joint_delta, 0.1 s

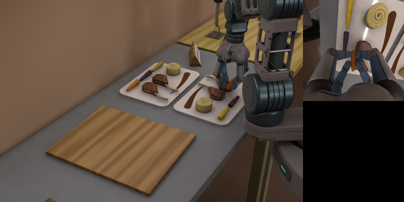R joints 0 80 -7 129 0 59 -12, 272 -263 67, 0 0 -100, 38 -93 0, 24, tips 0 -22 158, 23 0 158, 0 20 158, -22 0 158. Torso joints 550. Base. Camera 575 990 772, -2 -85 -53, -100 3 -1

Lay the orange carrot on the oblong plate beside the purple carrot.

R535535506518505478510485t500504499i494500498m500496498r504500499
